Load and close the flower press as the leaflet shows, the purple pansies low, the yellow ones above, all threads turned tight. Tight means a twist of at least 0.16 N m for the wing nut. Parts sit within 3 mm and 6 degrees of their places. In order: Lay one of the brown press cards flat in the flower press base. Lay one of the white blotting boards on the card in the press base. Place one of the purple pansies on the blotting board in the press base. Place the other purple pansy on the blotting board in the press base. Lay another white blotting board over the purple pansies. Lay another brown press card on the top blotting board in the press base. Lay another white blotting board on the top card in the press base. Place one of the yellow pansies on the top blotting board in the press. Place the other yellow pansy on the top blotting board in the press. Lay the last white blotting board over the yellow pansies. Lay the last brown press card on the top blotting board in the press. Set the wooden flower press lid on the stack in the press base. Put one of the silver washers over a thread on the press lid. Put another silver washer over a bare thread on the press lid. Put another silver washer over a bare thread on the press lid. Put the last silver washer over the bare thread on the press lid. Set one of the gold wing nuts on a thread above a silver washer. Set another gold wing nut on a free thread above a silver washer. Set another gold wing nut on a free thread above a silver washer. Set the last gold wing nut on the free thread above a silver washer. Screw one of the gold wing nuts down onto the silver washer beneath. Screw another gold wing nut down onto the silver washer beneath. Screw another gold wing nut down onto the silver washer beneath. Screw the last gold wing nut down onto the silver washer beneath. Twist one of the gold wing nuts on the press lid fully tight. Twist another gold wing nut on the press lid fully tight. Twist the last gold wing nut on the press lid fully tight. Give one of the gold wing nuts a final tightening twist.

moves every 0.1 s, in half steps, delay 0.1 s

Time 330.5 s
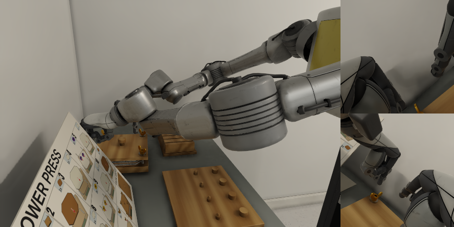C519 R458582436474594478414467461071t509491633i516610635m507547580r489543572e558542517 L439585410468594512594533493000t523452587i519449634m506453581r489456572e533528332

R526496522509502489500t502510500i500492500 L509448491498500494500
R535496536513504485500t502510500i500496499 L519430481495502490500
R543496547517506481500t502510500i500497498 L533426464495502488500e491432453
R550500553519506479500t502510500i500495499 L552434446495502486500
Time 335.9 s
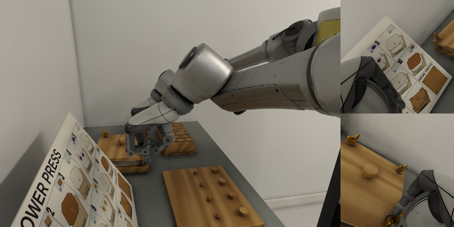C519 R474593456500600500401500515007t515532634i517564636m507547580r489543571e560541519 L489566357500600500599500486000t523452587i519449634m506453581r489456572e553498274

R502498500500530500500t502516496i502487495m500500497r500500497
R504498500500526500500t502523493i503481492
R502498498502524500500t502522493m500500496r500500497
R502498498502522500500t502521493m500500497r500500497
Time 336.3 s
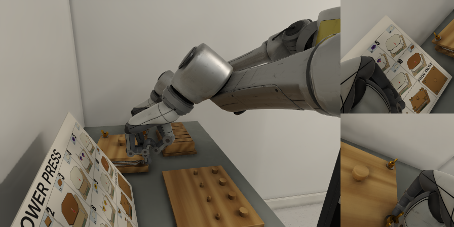C519 R474593456500600500406500534004t516534634i517562635m507547577r489543568e558544515 L489566357500600500599500486000t523452587i519449634m506453581r489456572e553498274

R502498498500520500500t502521493m500500497r500500497
R502498498500518500500t502521493m500500497r500500497
R502498498500520500500t502521493m500500497r500501497
R502498498500520502500t502521493m500500497r500501497
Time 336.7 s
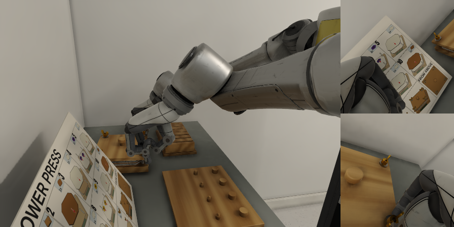C519 R474593456500600500411500546004t516534634i517562635m507548573r489544564e556546512 L490566358500600500599500486000t523452587i519449634m506453581r489456572e553498274

R502498498502520502500t502521493m500500497r500501497
R502498498502518500500t502521493m500500497r500501498
R502498498500518500500t502521493m500501497r500501498e487502481
R502498498500520500500t502521493r500501499
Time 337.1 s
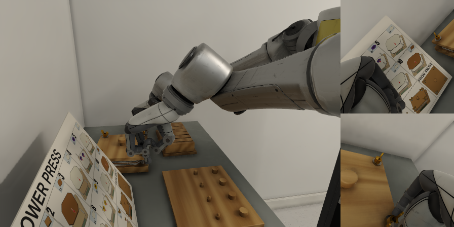C519 R474593456500600500418499557005t516534634i518562635m507548569r489545561e555547509 L489566357500600500599500486000t523452587i519449634m506453581r489456572e553498274

R502498498500520500500t502522493r500501499
R502498500500498500500t502522493
Rt502522493i502482493
Rt502522492
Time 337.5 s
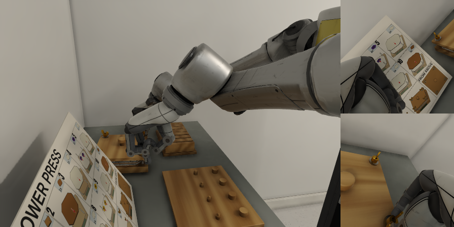C519 R474593456500600500418500558005t516534635i518561635m507549568r489546560e555547509 L489566357500600500599500486000t523452587i519449634m506453581r489456572e553498274

Rt502522492
Rt502522493
Rt502519494i502485494
R502498498500494500500t501508498i501494498
R502498498500482500500t500499500i500501500
R502496498500478500500
